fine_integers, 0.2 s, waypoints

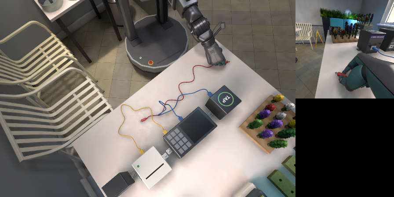R 723 28 13, 21 51 -84, 92 -39 0, 0, tips 18 41 121, 16 62 122, 7 32 71, -8 29 64, -17 31 57. Base. Camera 1014 -484 906, -34 8 -94, 49 87 -10
72346,2801,1270,-22810,-15202,-6829,0,1834,4099,12137,1587,6234,12217,687,3227,7121,-794,2871,6438,-1691,3091,5658,0,0,0

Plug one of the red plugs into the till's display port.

72345,2801,1143,-22815,-15208,-6802,0,1737,5708,11367,1853,4562,11738,683,3217,7092,-825,2859,6337,-1626,3038,5825,1,1,1
